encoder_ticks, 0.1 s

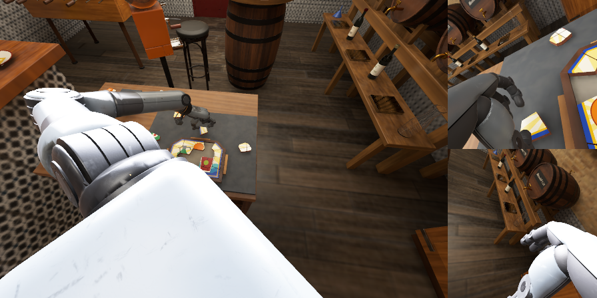R joints 70 78 -31 97 -101 92 -147, 560 -232 1346, 0 0 -100, 100 0 0, 96, tips 17 -13 122, 29 106 123, 6 107 125, -18 107 121. L joints -28 75 -3 98 102 -31 -45, 394 521 863, 2 -1 -100, -91 41 -2, 22, tips 17 -20 107, 26 -73 109, 6 -44 75, -13 -40 67. Torso joints 772. Base. Head 47 57. Camera 98 51 1513, 37 39 -84, 73 -68 0
2850,2934,1691,3153,896,3094,374,96,17,-13,122,29,106,123,6,107,125,-18,107,121,1732,2898,2019,3160,3206,1700,1538,22,17,-20,107,26,-73,109,6,-44,75,-13,-40,67,772,0,0,2048,2585,2701

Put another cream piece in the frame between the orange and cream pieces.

2850,2934,1691,3153,896,3094,374,96,17,-13,122,29,106,124,6,107,125,-18,107,121,1735,2904,2003,3163,3180,1731,1585,21,17,-20,107,26,-73,109,6,-44,75,-13,-40,66,772,0,0,2048,2584,2701
